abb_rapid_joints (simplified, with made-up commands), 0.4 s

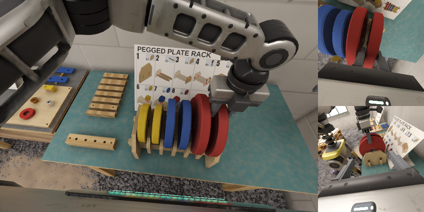R joints 70 94 -91 84 164 -90 -112, 323 -392 316, 5 95 -31, 100 -5 0, 100. L joints 100 -15 -104 81 102 -75 92, 329 -157 247, 0 0 -100, -4 -100 0, 32. Torso joints 468. Base. Head 4 56. Camera 111 5 589, 56 4 -83, 7 -100 0
T_ROB_R: MoveAbsJ [69.6,93.7,-90.6,83.8,164.2,-90.4,-111.8], v10, fine, tool0;
T_ROB_R: g_MoveTo 99.7;
T_ROB_L: MoveAbsJ [99.7,-15.5,-104.1,81.1,102.2,-75.2,91.7], v10, fine, tool0;
T_ROB_L: g_MoveTo 31.9;
Set_torso [468.3];
Set_base [0.0,0.0,0.0];
Set_head [4.0,56.1];

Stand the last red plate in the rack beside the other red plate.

T_ROB_R: MoveAbsJ [69.7,93.7,-90.6,83.9,164.2,-90.4,-111.8], v10, fine, tool0;
T_ROB_L: MoveAbsJ [102.8,-13.9,-100.2,82.3,104.5,-78.7,91.4], v100, fine, tool0;
T_ROB_L: g_MoveTo 51.9;
Set_head [3.9,56.0];
